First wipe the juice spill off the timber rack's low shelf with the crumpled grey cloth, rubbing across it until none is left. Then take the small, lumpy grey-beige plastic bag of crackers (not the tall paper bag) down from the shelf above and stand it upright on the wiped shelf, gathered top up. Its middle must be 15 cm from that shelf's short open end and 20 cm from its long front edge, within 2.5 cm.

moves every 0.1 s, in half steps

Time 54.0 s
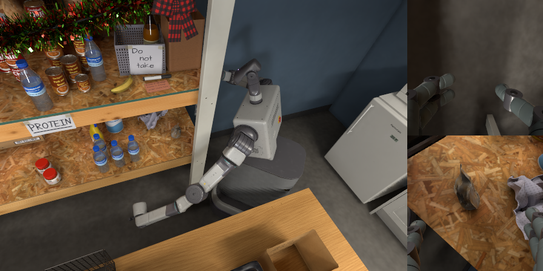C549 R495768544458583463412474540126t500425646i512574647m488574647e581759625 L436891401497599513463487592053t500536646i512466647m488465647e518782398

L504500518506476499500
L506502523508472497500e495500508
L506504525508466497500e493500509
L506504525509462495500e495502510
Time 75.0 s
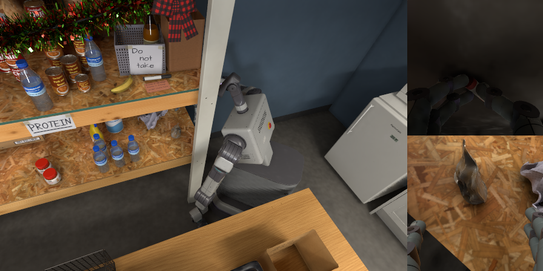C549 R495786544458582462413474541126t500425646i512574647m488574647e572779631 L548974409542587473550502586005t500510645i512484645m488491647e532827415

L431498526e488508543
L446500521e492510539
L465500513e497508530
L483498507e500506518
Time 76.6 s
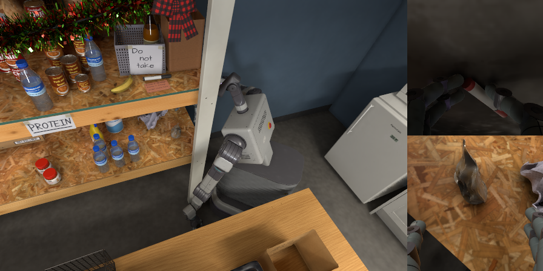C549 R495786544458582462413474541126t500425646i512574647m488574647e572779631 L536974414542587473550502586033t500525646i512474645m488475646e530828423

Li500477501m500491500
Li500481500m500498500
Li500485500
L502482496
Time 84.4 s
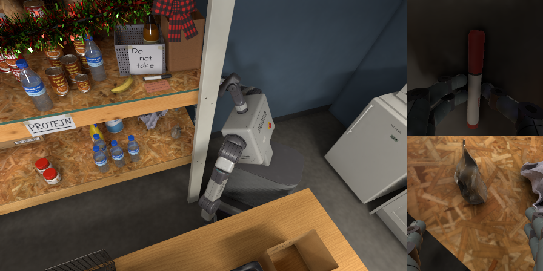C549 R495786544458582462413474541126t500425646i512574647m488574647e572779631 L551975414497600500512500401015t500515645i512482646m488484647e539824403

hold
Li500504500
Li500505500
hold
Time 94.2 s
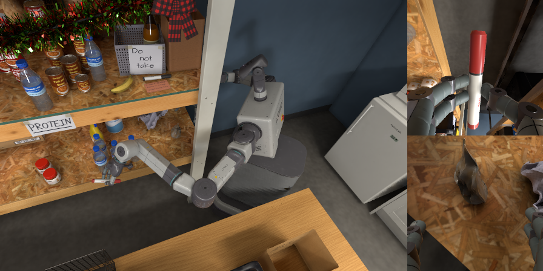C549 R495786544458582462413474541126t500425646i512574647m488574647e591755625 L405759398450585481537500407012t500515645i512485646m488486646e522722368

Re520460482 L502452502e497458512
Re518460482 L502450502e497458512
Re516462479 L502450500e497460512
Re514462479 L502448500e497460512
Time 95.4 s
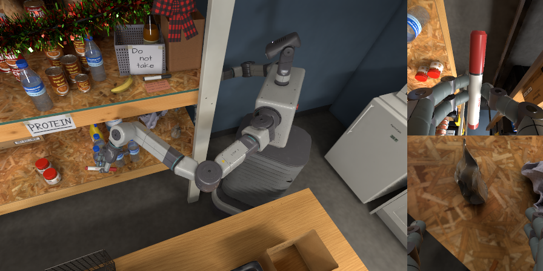C549 R495786543458582462412474541126t500425646i512574647m488574647e601731613 L405731398450585481537500407012t500515645i512485646m488486646e523695373

Re504468476 L504456500e499462514
Re504468476 L502456502e497464516
R502496500e502468476 L502454500e497464516
R502496502e502468476 L502456502e497464516
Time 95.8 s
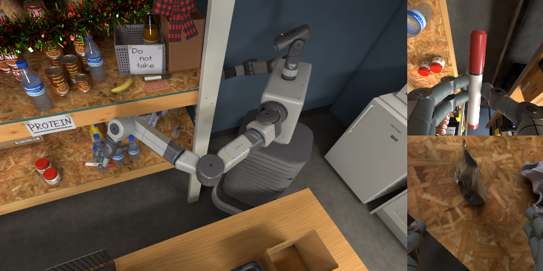C549 R495786544458583462412474541126t500425646i512574647m488574647e602724609 L405723398450585481537500407012t500515645i512485646m488486646e524687375

Re502468474 L502454500e499462516
Re502470474 L504456502e499464516
Re500470474 L504456502e499464516
Re500470474 L504458500e499464516
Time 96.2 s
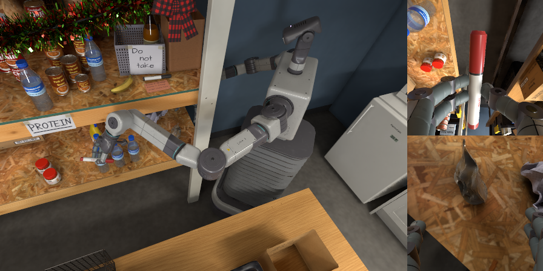C549 R495786544458582462412474541126t500425646i512574647m488574647e603717604 L405715398450585481537500407012t500515645i512485646m488486646e524679377

Re501470472 L502460500e499464516
R502496500e499470472 L502462502e499464516
Re498474474 L504464502e497468514
Re498478478 L504468502e497474514
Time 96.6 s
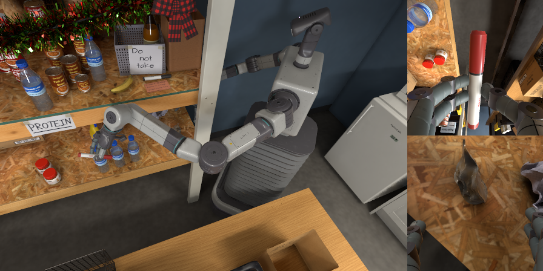C549 R495786544458582462412474541126t500425646i512574647m488574647e604711599 L405707398450585481537500407012t500515645i512485646m488486646e525672378

Re498482480 L504468500e497478514
R502494502e498484482 L504470500e497480514
R502494500e498484482 L504472502e497482514
Re497486484 L504474502e495484514
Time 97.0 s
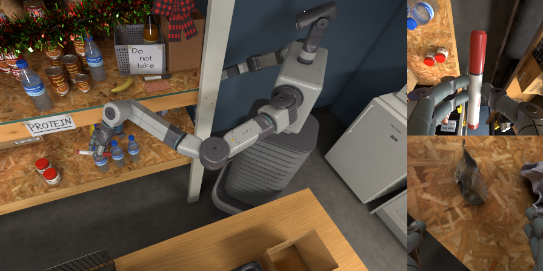C549 R495786544458582462412474541126t500425646i512574647m488574647e604707596 L405702398451585481537500407012t500515645i512485646m488486646e525667380

L504478500e495486510
L504482500e495492510
L502484500e493494511
R502494502 L502484502500500500500e493496513
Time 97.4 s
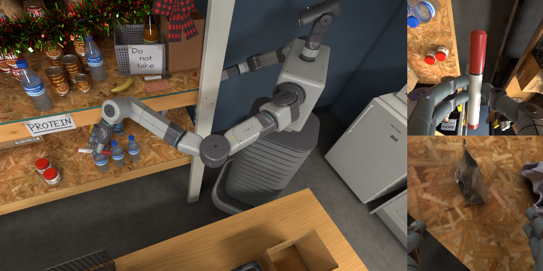C549 R495786543458582462412474541126t500425646i512574647m488574647e604705594 L405699398450585480537500407012t500515645i512485646m488486646e525665381

R502494502 L504486502i500506498m500509496
hold
hold
hold
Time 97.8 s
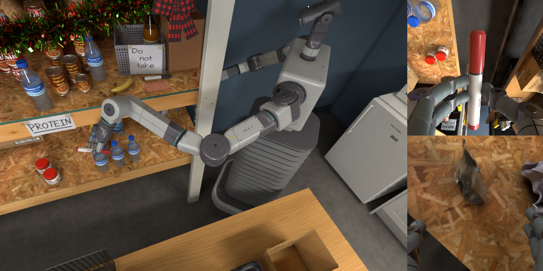C549 R495786544458582462413474541126t500425646i512574647m488574647e604704593 L405698398451585480537500407012t500515645i512485646m488486645e525665381

hold
L517476510508502497500
L532454519516502495500
L550432529525504492500
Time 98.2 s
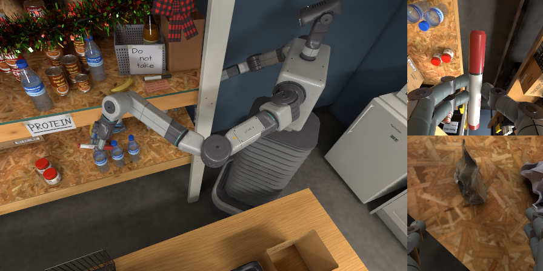C549 R495786544458582462413474541126t500425646i512574647m488574647e604704593 L409693400452587487536506407012t500515645i512485646m488486645e526664379

L559422533531504491500
L565412538535506489500
L565412540537506489500
L565410542537506489500
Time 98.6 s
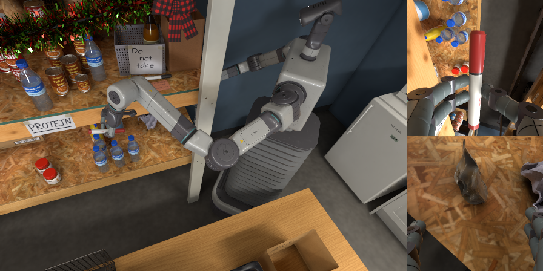C549 R495786544458582462413474541126t500425646i512574647m488574647e604704593 L421676409458590511534527410012t500515645i512485646m488486645e530659372

L564414548535506487500
L554424565529506487500
L541438584523504486500
L519464600511504485500
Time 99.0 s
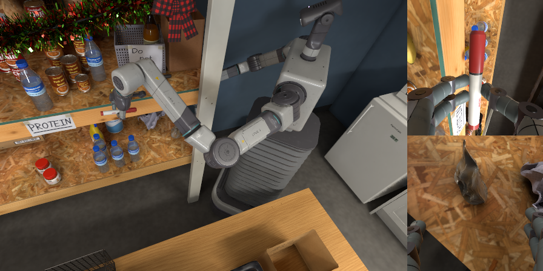C549 R495786544458582463413474541126t500425646i512574647m488574647e604704593 L431662423467590530534541415012t500515645i512485646m488486645e529657373

L502486611501504486500
L492500610495504488500
L491502602493504489500
L495500578493502491500
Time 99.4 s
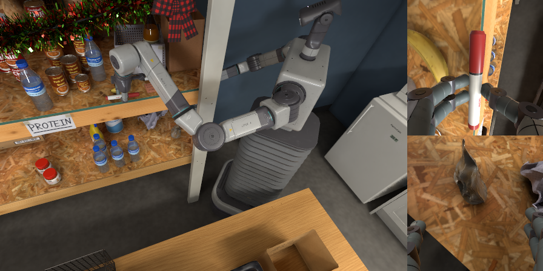C549 R495786544458582462413474541126t500425646i512574647m488574647e604704593 L429663445477593528535535413012t500515645i512485646m488486645e519657389

L499500556494502495500
L499498528
L503498508500500500500
hold
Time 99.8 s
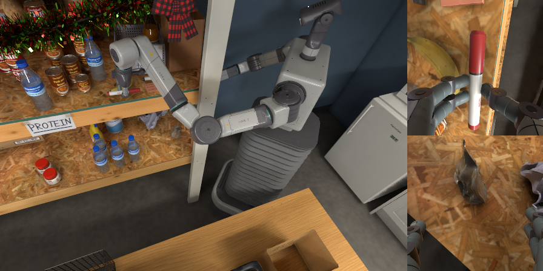C549 R495786544458582462413474541126t500425646i512574647m488574647e604704593 L429663450478594526535532412012t500515645i512485646m488486645e516656396

hold
hold
L506498505496500498500
L507500507494500495500
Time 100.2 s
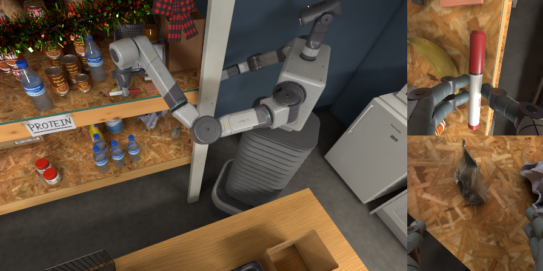C549 R495786544458582462413474541126t500425646i512574647m488574647e604704593 L429664451480595525535531412012t500515645i512485646m488486645e516656396

L509502507492500495500
L509502507492500495500
L509502507493500493500
L509502507493502493500
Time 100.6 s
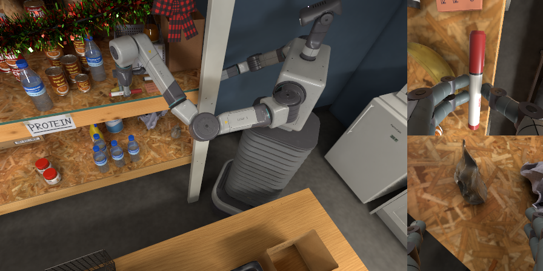C549 R495786544458582462413474541126t500425646i512574647m488574647e604704593 L430665452484597520537525410012t500515645i512485646m488486645e514655399

L507502507492502495500e495488516
L509502507492500495500
L509502507492500495500
L509504507492500495500e493486515
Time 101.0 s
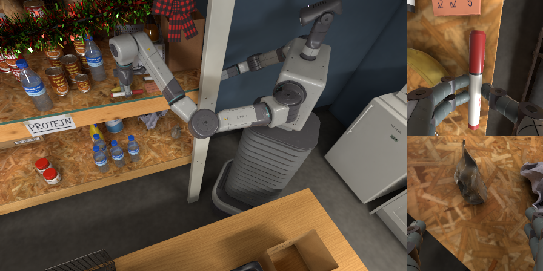C549 R495786544458582462413474541126t500425646i512574647m488574647e604704593 L431667453487598515537518409012t500515645i512485646m488486645e514653401

L509502507491500493500m500508497e497482514
L509500507493500493500e495482516
L509504509492502495500e495486516
L507502507492502495500e497484514
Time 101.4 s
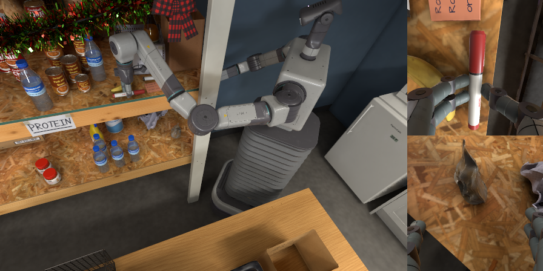C549 R495786544458582462413474541126t500425646i512574647m488574647e604704593 L432668454491599510537512408012t500515645i512485646m488486645e513650403

L508504505494500495500e497488512
L508504505e497490506
L506504503498500500500e500494502
L504502500e498490502
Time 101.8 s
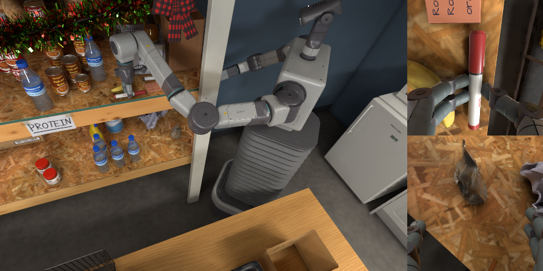C549 R495786544458582462413474541126t500425646i512574647m488574647e604704593 L433669454493600507537509408012t500515645i512485646m488486645e513648403

L504502500e498490502
L504496500e497500508
hold
hold
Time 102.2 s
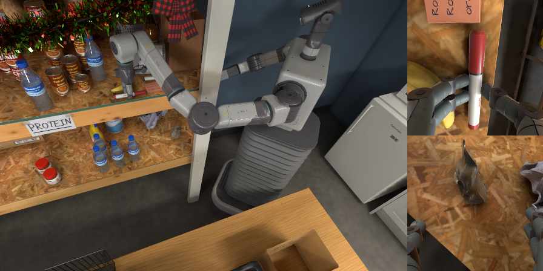C549 R495786544458582462413474541126t500425646i512574647m488574647e604704593 L433670454493600507537509407012t500515645i512485646m488486646e513648403

hold
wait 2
L504498500500500498500
L504498500500500496500
L504500502
